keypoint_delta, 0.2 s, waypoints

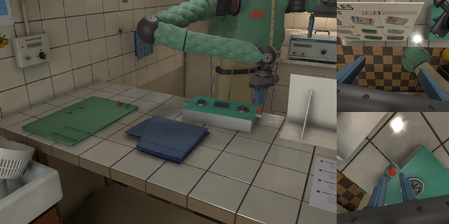R 403 480 1215, 0 100 0, -86 0 -50, 27. L 627 192 1199, 0 100 0, -74 0 67, 110. Base. Camera 589, 0 40 92, 100 0 0

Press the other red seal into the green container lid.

R467476511520500511481500488 L499500501501500499502499500 B500500500
